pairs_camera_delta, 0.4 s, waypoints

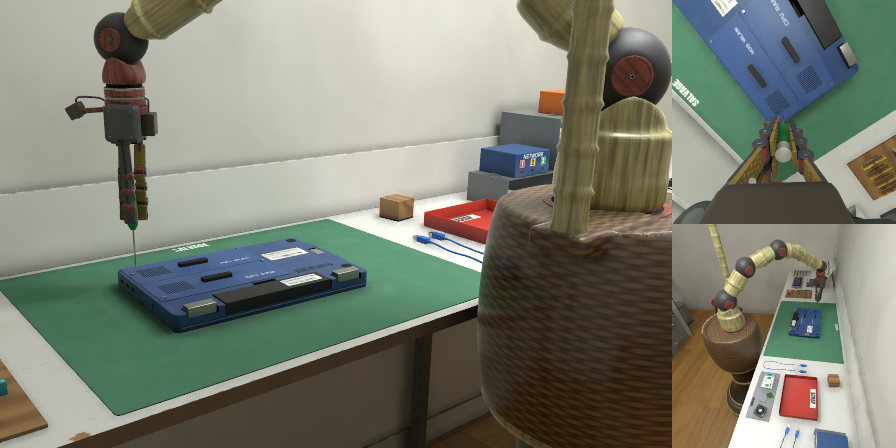R -342 -23 1176, -2 96 27, 7 27 -96, 13. Base. Camera 448, 2 -96 -27

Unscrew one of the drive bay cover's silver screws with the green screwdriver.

position x=-6 y=+8 z=+2 grip=-13 | base forward=+0 left=+0 turn_left=+0.0
